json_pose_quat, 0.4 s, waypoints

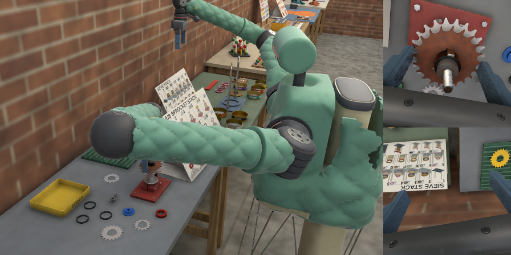R 609 -591 1260, 0 0 -100, 0 100 0, 110. L 569 57 946, 0 1 -100, 17 99 1, 88. Base. Camera 188 1299 1738, 16 -88 -44, -98 -20 4
{"right": {"position": [0.609, -0.591, 1.260], "rotation": [0.001, 0.000, -1.000, 0.000], "gripper": 0.110}, "left": {"position": [0.569, 0.057, 0.946], "rotation": [0.000, 0.084, 0.996, 0.003], "gripper": 0.088}, "base": [0.000, 0.000, 0.000]}

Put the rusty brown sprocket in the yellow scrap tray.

{"right": {"position": [0.609, -0.591, 1.261]}, "left": {"position": [0.574, 0.060, 1.009], "rotation": [0.001, 0.084, 0.996, 0.002], "gripper": 0.079}}
